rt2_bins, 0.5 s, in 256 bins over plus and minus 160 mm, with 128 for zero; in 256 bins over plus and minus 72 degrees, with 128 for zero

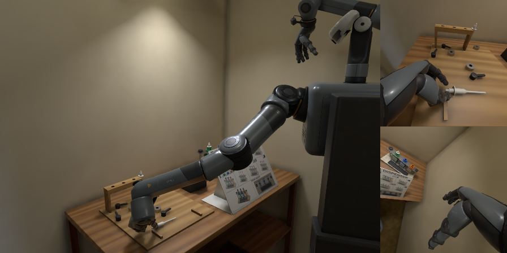R 387 117 691, -7 -39 -92, 89 39 -23, 96, tips 17 -13 122, 29 106 123, 6 107 125, -18 107 121. L -135 688 43, 59 -26 -77, -21 -96 16, 7, tips 17 -30 123, 25 -63 125, 6 -44 75, -13 -40 67. Base. Camera -967 267 653, 93 29 -23, 29 -96 -1

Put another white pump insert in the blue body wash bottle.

0 128 128 128 128 128 128 0 128 128 128 128 128 128 128 128 128 128 128 128 138 125 115 128 128 128 236 128 128 128 128 128 128 128 128 128 128 128 128 128 128 128
